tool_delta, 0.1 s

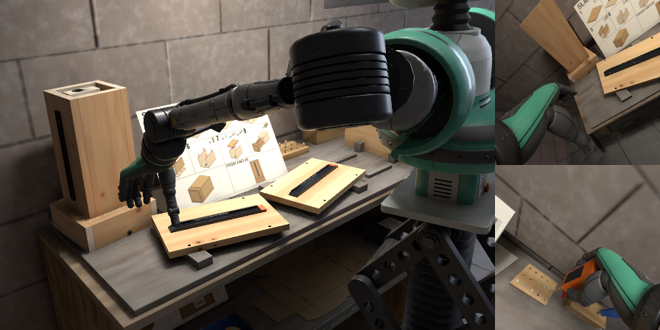R 162 375 1593, -4 100 5, -70 -7 71, 37, tips 16 19 124, 21 71 125, 4 71 125, -13 71 122, -27 86 110. L -176 414 793, 1 100 0, 64 -1 -77, 96, tips 15 12 123, 21 -106 124, 4 -106 125, -13 -107 122, -28 -104 102. Base. Camera 1454, -1 38 92, 100 3 0

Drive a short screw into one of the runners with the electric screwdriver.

R542492511500500497485t499519496i500490498m500495499r500498499l499503499 L500500500 B500500500
